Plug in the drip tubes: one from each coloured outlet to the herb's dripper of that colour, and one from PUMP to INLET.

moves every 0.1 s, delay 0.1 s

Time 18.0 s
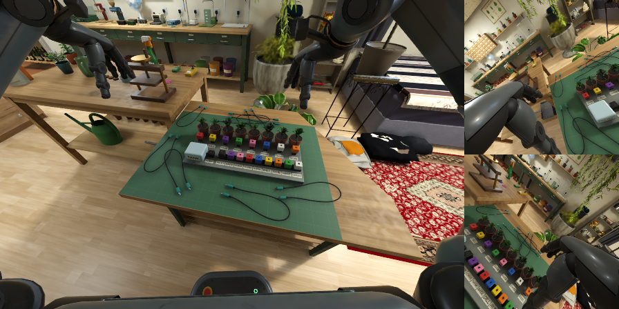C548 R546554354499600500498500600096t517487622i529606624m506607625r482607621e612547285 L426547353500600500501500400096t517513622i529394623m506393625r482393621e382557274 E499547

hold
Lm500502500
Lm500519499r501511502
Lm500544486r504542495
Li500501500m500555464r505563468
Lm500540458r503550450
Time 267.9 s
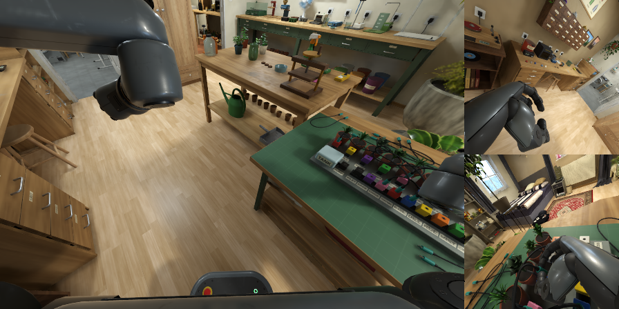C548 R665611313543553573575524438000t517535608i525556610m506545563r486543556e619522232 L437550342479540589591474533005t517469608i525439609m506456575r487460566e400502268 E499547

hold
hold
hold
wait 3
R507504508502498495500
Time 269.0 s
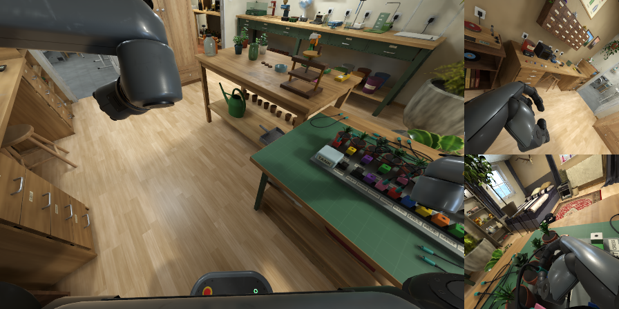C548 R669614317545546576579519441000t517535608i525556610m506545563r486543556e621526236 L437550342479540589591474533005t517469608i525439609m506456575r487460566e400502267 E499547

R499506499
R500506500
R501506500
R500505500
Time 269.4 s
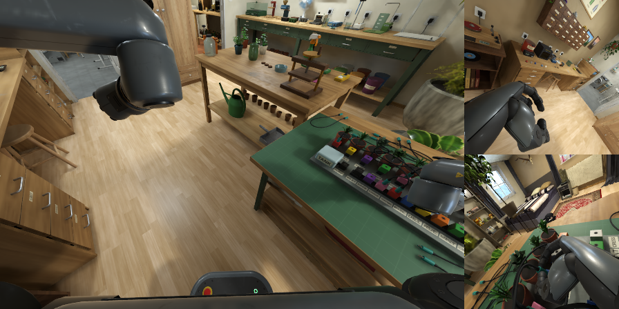C548 R669617317546546576579519441000t517535608i525556609m506545563r486543556e622528238 L437550342479540589591474533005t517469608i525439609m506456575r487460566e400502267 E499547

R499503500
R499503500500500500500t503511496i499488492
Rt503512495i499487491
Rt504514493i499485489
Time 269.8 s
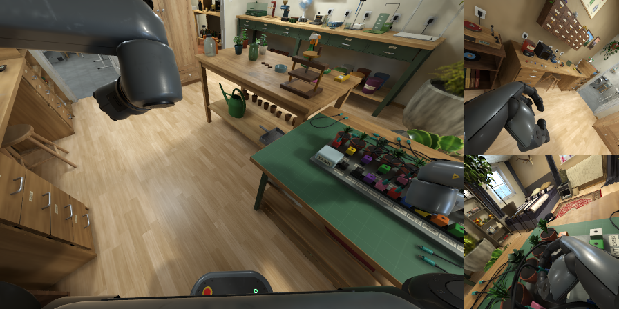C548 R669617317546546576579519441000t517535608i525556609m506545563r486543556e623529238 L437550342479540589591473533005t517469608i525439609m506456575r487460566e401502268 E499547

Rt504516492i499484488
R500502499t504515493i499485489
R499502498t503512495i499487491
Rt503510496i499489492
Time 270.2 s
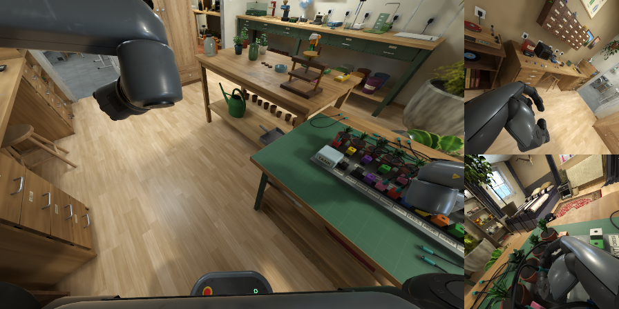C548 R669617317546546576579519441000t517535608i525556609m506545563r486543556e623528238 L437550342479540589591473533005t517469608i525439609m506456575r487460566e401502268 E499547

R498502497t502508497i499490493
R498502496
R498503496t502507498i499491494
R497503496t502506498
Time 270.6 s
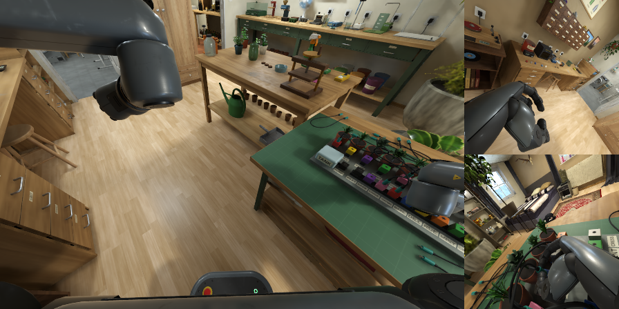C548 R669617316546545576579519441000t517534608i525556609m506545563r486543556e623528238 L437550342479540589591473533005t517469608i525439609m506456575r487460566e401502268 E499547

R497503496i499492495
hold
R499503499i499493495
hold
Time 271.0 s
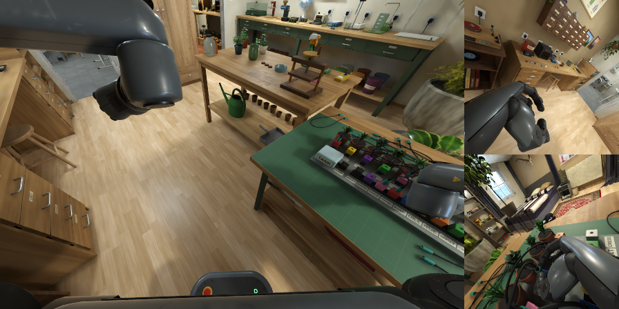C548 R668617315546546576579519441001t518533609i525556609m506545563r486543556e622528238 L437550342479540589591473533005t517469608i525439609m506456575r487460566e401502268 E499547

Rt501506497
hold
Rt501508497i500492495m500500501r500500501
Rt501514494i499488492m500499502r500500502
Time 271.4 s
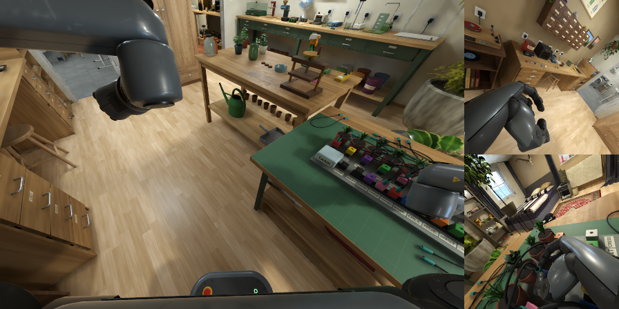C548 R668618315546546576579519441001t518533608i525556609m506545563r486543556e622528238 L437550342479540589591473533005t517469608i525439609m506456575r487460566e401502268 E499547

Rt502518491i499484489r500500501
hold
R500503500m500500499
Rr500500499
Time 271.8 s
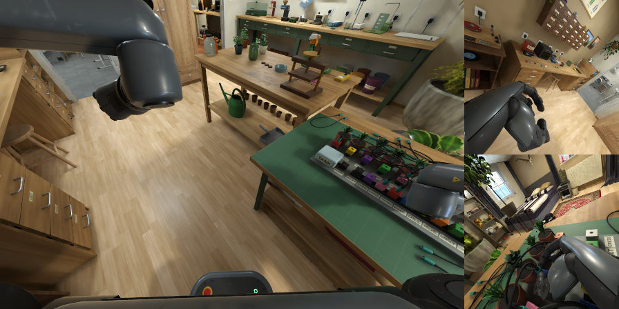C548 R668618315546546576579519441000t518533608i525556609m506544565r486543557e622528238 L437550342479540589591473533005t517469608i525439609m506456575r487460566e401502268 E499547

hold
hold
R499506500
R499508499
R499508499
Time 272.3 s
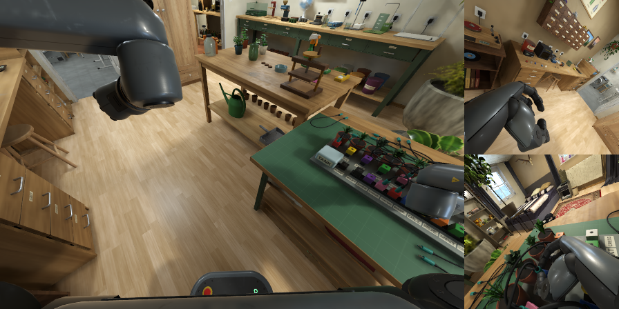C548 R668619315546545576579519441000t517533609i525555609m506544563r486543556e623528238 L437550342479540589591473533005t517469608i525439609m506456575r487460566e401502268 E499547

hold
Rt504519489i499486491
Rt503516491i499491496m500501500
R500500500
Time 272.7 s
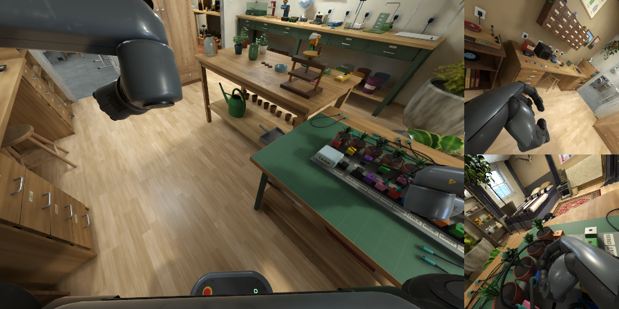C548 R668620315546546576579519441000t516541605i524549606m506545563r486543556e623529238 L437550342479540589591474533005t517469608i525439609m506456575r487460566e400502268 E499547

Rt504512494i499489494
Rt504512494i499489493
Ri499489493
Rt505513493i499489493
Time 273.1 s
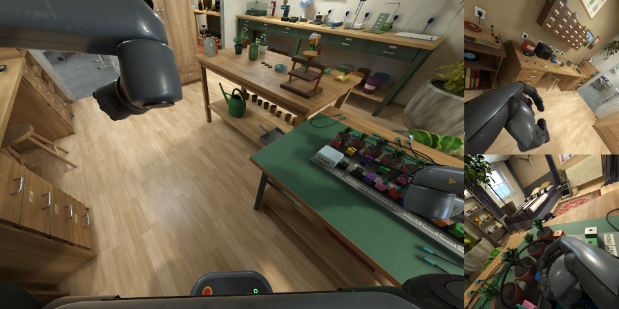C548 R668620315546546576579519441000t515542605i524548606m506545563r486543556e623529238 L437550342479540589591474533005t517469608i525439609m506456575r487460566e400502268 E499547

Rt505513493i499489493
Rt505514493i499488492
hold
Rt506515492i499488492
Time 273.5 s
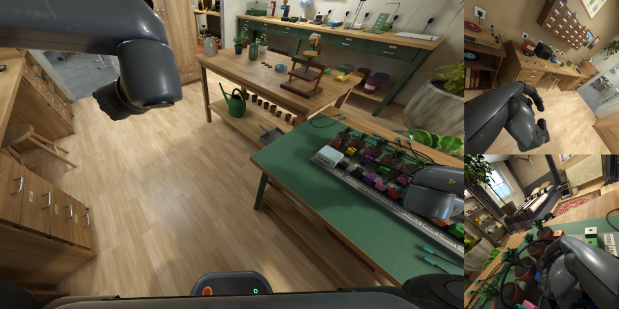C548 R668620315546546576579519441000t514543606i524547606m506545563r486543556e623529238 L437550342479540589591474533005t517469608i525439609m506456575r487460566e400502268 E499547

hold
Rt506515492i499488491
Ri499487491
hold
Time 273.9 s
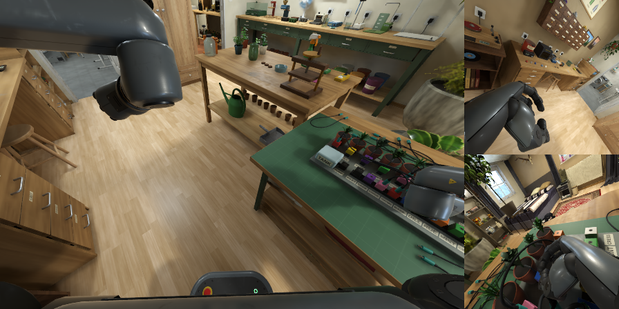C548 R668620315546546576579519441000t514543606i524547606m506545563r486543556e623529238 L437550342479540589591473533005t517469608i525439609m506456575r487460566e401502268 E499547

hold
Rt506515491
hold
hold
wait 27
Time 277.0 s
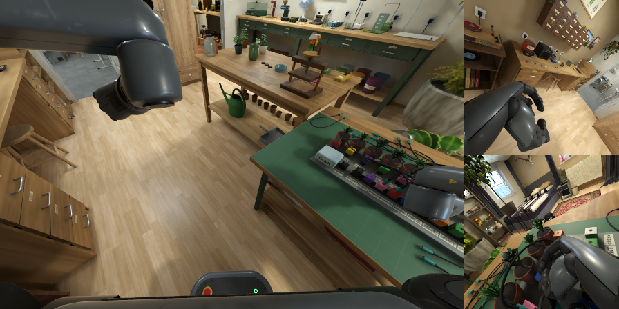C548 R668620315546546576579519441000t514543606i524545606m506545563r486543556e623529238 L437550342479540589591473533005t517469608i525439609m506456575r487460566e401502268 E499547

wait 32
Rt507515492
hold
hold
Ri499488491
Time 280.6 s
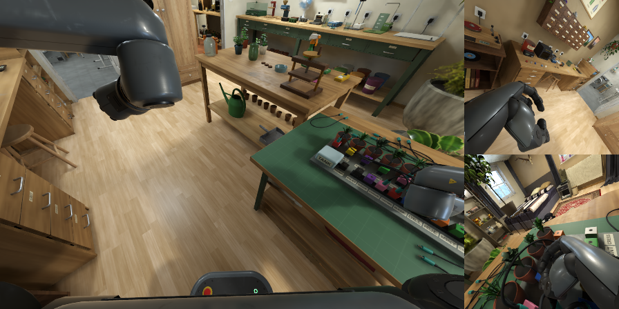C548 R668619315546546576579519441000t513544606i524545606m506545563r486543556e623529238 L437550342479540589591473533005t517469608i525439609m506456575r487460566e401502268 E499547

hold
hold
hold
hold
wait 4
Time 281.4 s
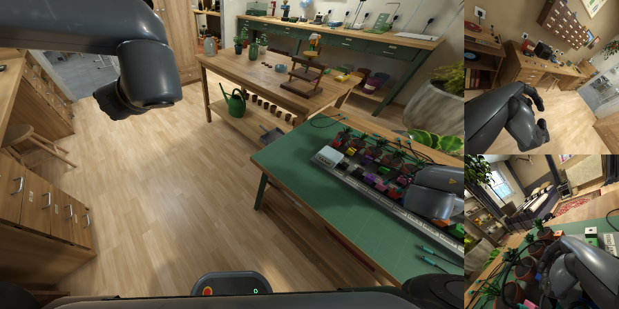C548 R668619315546546576579519441000t513544606i524545606m506545563r486543556e623529238 L437550342479540589591473533005t517469608i525439609m506456575r487460566e401502268 E499547

hold
hold
hold
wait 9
Rt507514492
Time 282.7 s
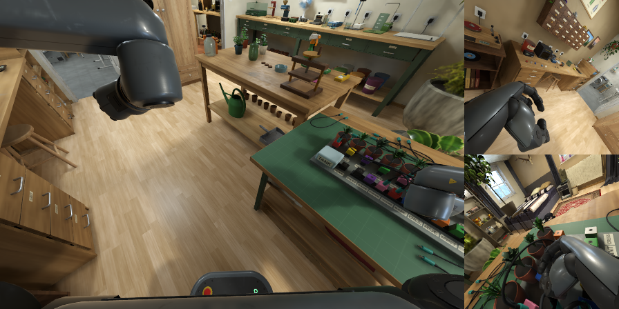C548 R668619315546546576579519441000t513546606i524543605m506545563r486543556e623529238 L437550342479540589591473533005t517469608i525439609m506456575r487460566e401502268 E499547

hold
hold
hold
hold
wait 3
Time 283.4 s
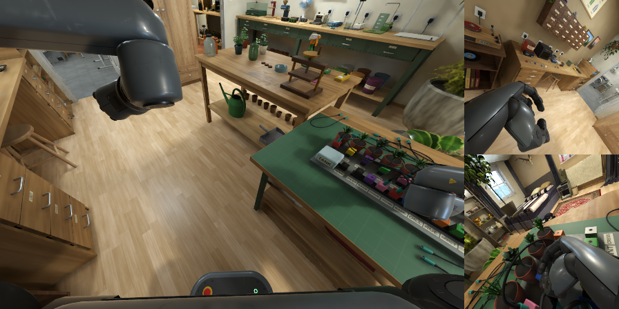C548 R668619315546546576579519441000t513547605i524543605m506545563r486543556e623529238 L437550342479540589591473533005t517469608i525439609m506456575r487460566e401502268 E499547

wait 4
R500490499500501500500
R498477499500503500500t506509494i500495495m500499501r500500501
R493463499500507500500t504495500i501508502m500499505r500499505
R487457498499511501500t502484502i502519505m500498508r500498507
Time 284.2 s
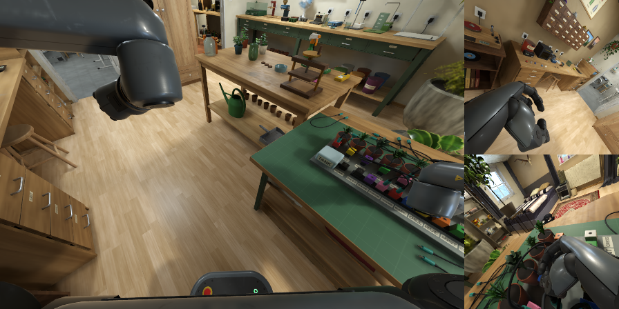C548 R667615315547546575578519440000t513548605i524542604m506545564r486543556e621526236 L437550342479540589591474533005t517469608i525439609m506456575r487460566e400502267 E499547

R484463497499514501500t502482503i502520505m500500507r500499506
R484473497500516502500m500500506r500499505
R484480497500517502500t503493501m500500504r500499504
R484485497500517501500t502497500i500502500
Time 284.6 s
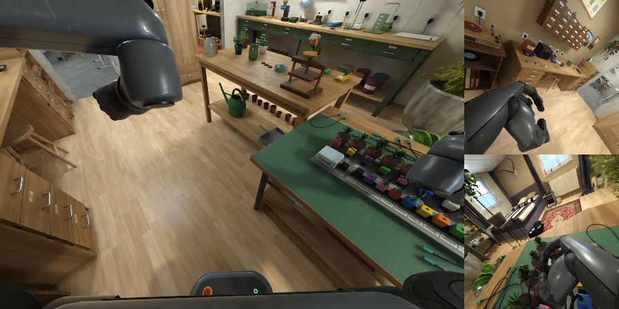C548 R661598313562548562561520424006t515530608i525563609m506544573r487541565e620522234 L437550342479540589591474533005t517469608i525439609m506456575r487460566e401502268 E499547

R483489497500517501500m500500501
R483493497500517502500
R483498497500517502500
R484501497500517501500
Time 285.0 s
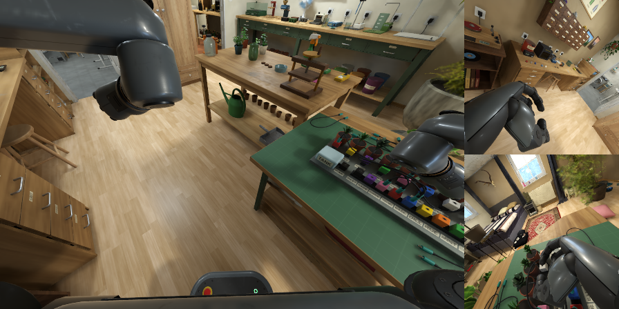C548 R654594311574550545539522411009t517529607i526564609m506544575r487540567e623528240 L437550342479540589591473533005t517469608i525439609m506456575r487460566e401502268 E499547

R484502497500517501500
R484502498500516501500
R487502498500513501500
R490502498500510501500
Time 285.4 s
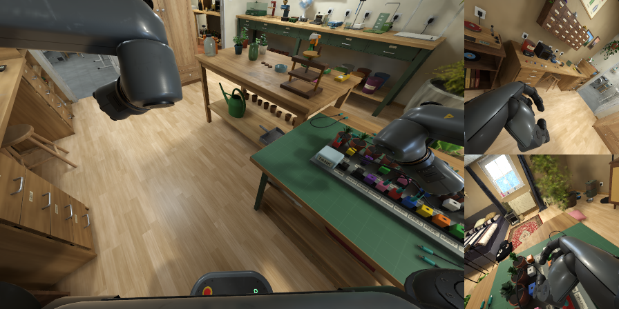C548 R647595309582551526516522404009t517529607i526564609m506544575r487540567e624535247 L437550342479540589591474533005t517469608i525439609m506456575r487460566e400502268 E499547

R492503498501509501500e499501511
R492503498501508501500e498497511
R491502499501509501500e497495512
R491502499500509501500e496494514
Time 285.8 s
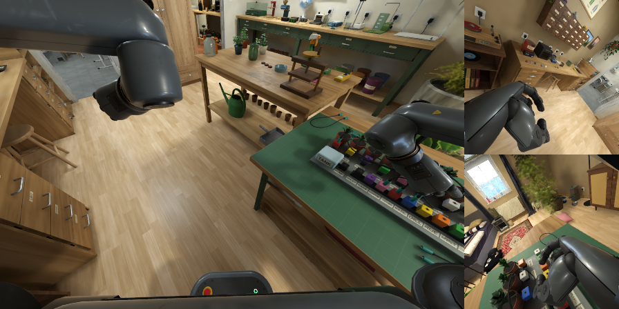C548 R643597308584553515503523403009t517529607i526564609m506544575r487540567e624535252 L437550342479540589591474533005t517469608i525439609m506456575r487460566e400502268 E499547

R494501499500506500500e497494509
hold
hold
R501516497500500501500
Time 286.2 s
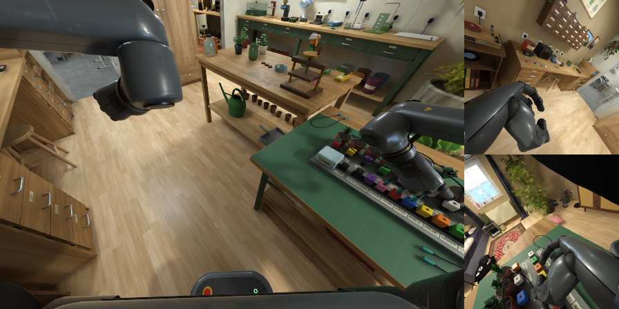C548 R641597307585553509496523403009t517529607i526564609m506544575r487540567e623534255 L437551342479540589591474533005t517469608i525439609m506456575r487460566e401502268 E499547

R501531496
R500535497500500501500
R501532499
R504523500
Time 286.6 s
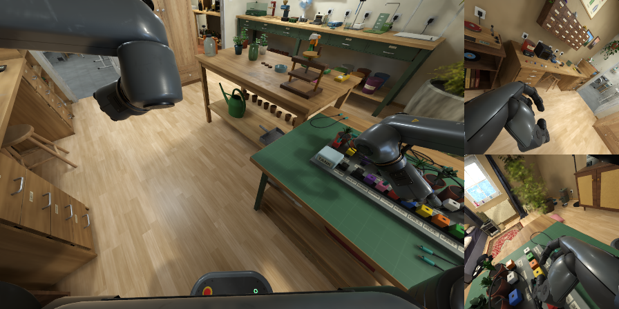C548 R641609306584553509496523403009t517529607i526564609m506544575r487540567e623537259 L437551342479540589591474533005t517469608i525439609m506456575r487460566e400502268 E499547

R509514501
R511507501
R513504501
R509502501
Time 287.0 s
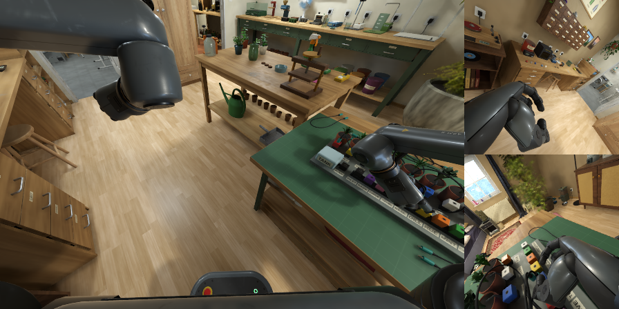C548 R645615307584553509496524403009t517528608i526564609m506544575r487540567e623538260 L437551342479540589591473533005t517469608i525439609m506456575r487460566e401502268 E499547

hold
hold
hold
hold
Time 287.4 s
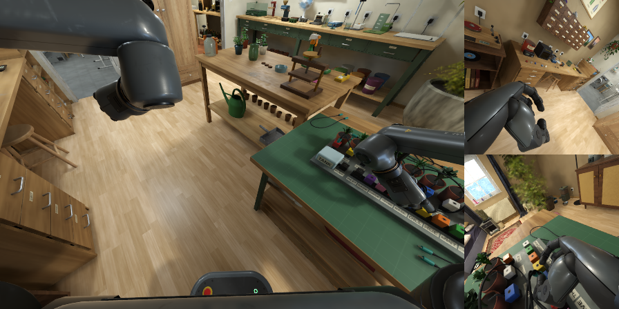C548 R646615307584554510496524403009t517529607i526564609m506544575r487540567e623538260 L437551342479540589591473533005t517469608i525439609m506456575r487460566e401502268 E499547

hold
R505499500t501503501i500497500
R508497501t501505501i500495500
R511498501t501504500i500495500
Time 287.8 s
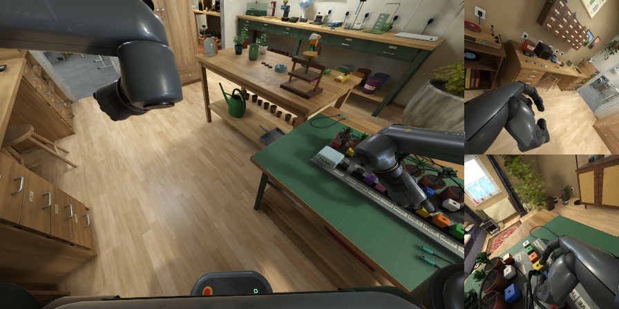C548 R647615307584554510496524403006t516530608i525563609m506544575r487540567e623538259 L437551342479540589591473533005t517469608i525439609m506456575r487460566e401502268 E499547

R511500501t501503500i499495500
R507500501t501502500i500495500
R503500500t501502500i500495500
R501500500t500503500i499495500
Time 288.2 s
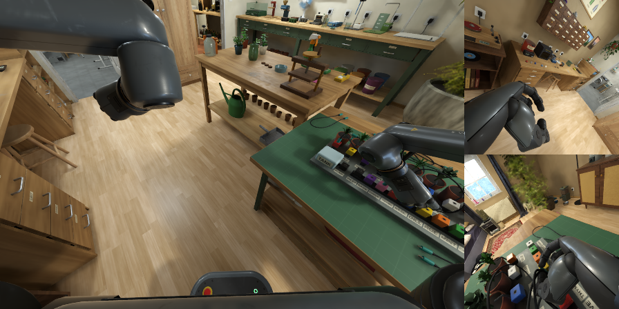C548 R650614307584554510496524403000t517533608i525556609m506544575r487540567e623538259 L437550342479540589591474533005t517469608i525439609m506456575r487460566e401502268 E499547

Rt500504500i499495500
Rt500505500i500495499
Rt500505499i500499499
Rt501503498i500497498
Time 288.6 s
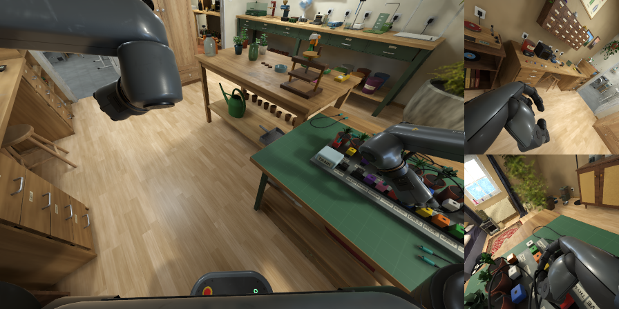C548 R650614307584554509496524403000t517535609i524552610m506544575r487540567e623538259 L437551342479540589591473533005t517469608i525439609m506456575r487460566e401502268 E499547

Rt501506496i500493496m500500498r500501498
Rt501509495i499490494m500500497r500500497
Rt501507497i500493496m500500497r500500497
R501498500t501505498i500496498m500500497r500500497
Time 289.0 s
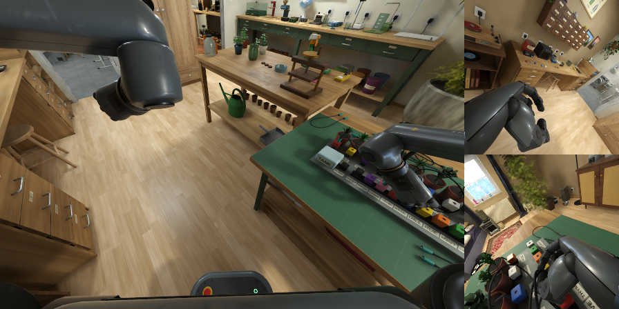C548 R650614307584554509496524403000t517536608i524550609m506544572r487540564e623538259 L437550342479540589591474533005t517469608i525439609m506456575r487460566e401502268 E499547

R501495500m500500497r500500497
R501494500m500500497r500500497
R500500500m500500497r500500497
Rt502504498i500496497m500500497r500501498
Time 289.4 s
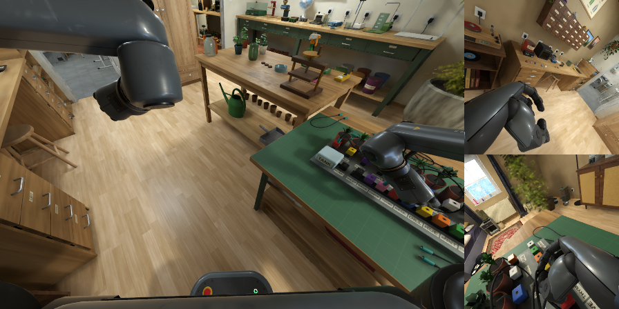C548 R651613307584554509496523403000t516537608i524550609m506544569r487540561e623537258 L437550342479540589591474533005t517469608i525439609m506456575r487460566e400502268 E499547

Rm500501498
Rr500501499
hold
hold
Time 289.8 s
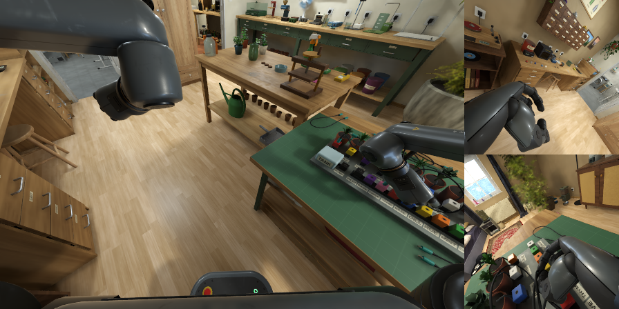C548 R651614307584553509496523403000t516537607i524550609m506545566r487542559e623538259 L437550342479540589591474533005t517469608i525439609m506456575r487460566e400502268 E499547

hold
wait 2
R500498499
R502497498m500500499
R504497497
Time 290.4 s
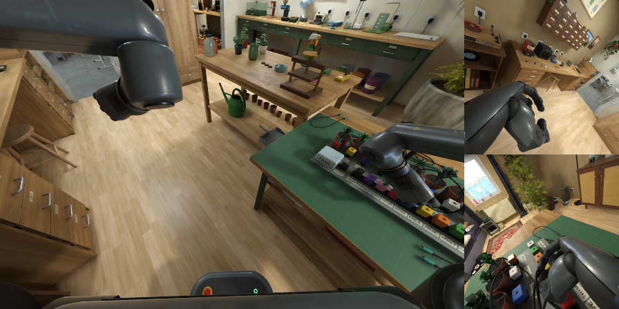C548 R651613307584554509496523403000t516537607i524550609m506545566r487542559e623537258 L437551342479540589591474533005t517469608i525439609m506456575r487460566e400502268 E499547

R504496497
R503494497m500500501r500500501
R502493498m500499502
R499500499i500496498r500500502
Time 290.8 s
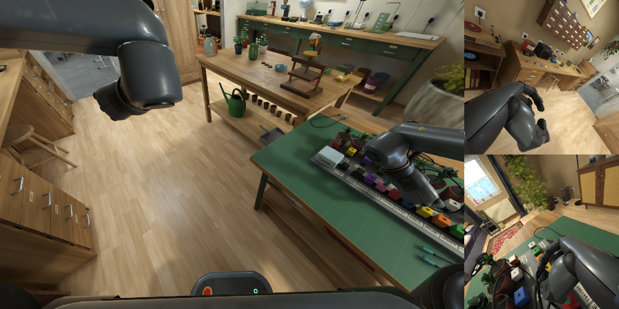C548 R652612306584554509496523403000t514538607i524549608m506544566r487542559e623537256 L437550342479540589591474533005t517469608i525439609m506456575r487460566e400502267 E499547

R499501500t504505498i500496498m500500502
Rt504506498i500495498m500500501
Ri500495497
Rt504508497m500500499r500500499
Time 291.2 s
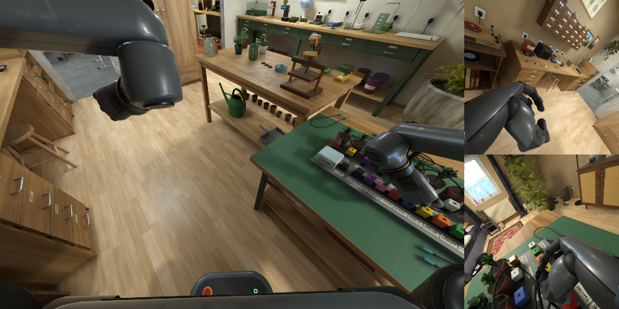C548 R652613306584553509496523403000t515538608i524548608m506544568r487542561e623537257 L437551342479540589591474533005t517469608i525439609m506456575r487460566e400502268 E499547

Rt504508496i500494496m500500498r500500498
Rt504509496i500493496
Ri500493495m500501498
Rt504510495i500492495r500501499
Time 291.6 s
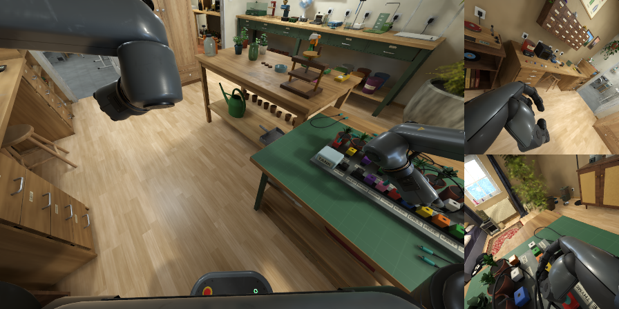C548 R652613306584553509496523403000t515538608i524548608m506544566r487542559e623537257 L437551342479540589591474533005t517469608i525439609m506456575r487460566e400502268 E499547

R500501499t504508496i500495496m500500501r500500501
R500503499t503503498i500502499m500499505r500499504
R500504499t503499500i501508501m500500506r500499505
R501504499t502498500i501509501m500500506r500500506
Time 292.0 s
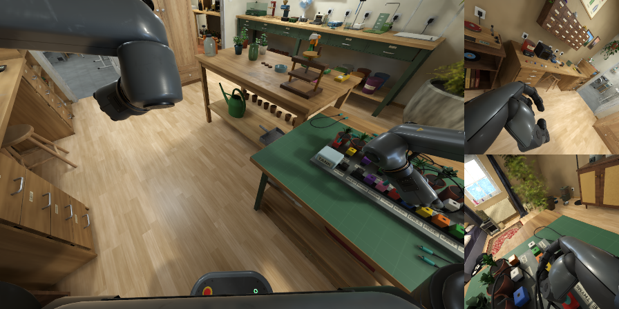C548 R652614306584553509496523403000t516539607i524550607m506544570r487541562e624537258 L437551342479540589591473533005t517469608i525439609m506456575r487460566e401502268 E499547

Rt502497501i501508502m500500505r500499505
Ri500503501
hold
Ri500499500
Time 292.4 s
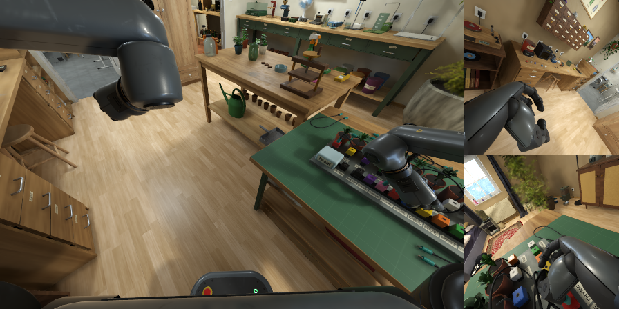C548 R653614306584554509496523403000t518536608i525558609m506544575r487540567e623538258 L437551342479540589591474533005t517469608i525439609m506456575r487460566e400502268 E499547

hold
hold
hold
hold
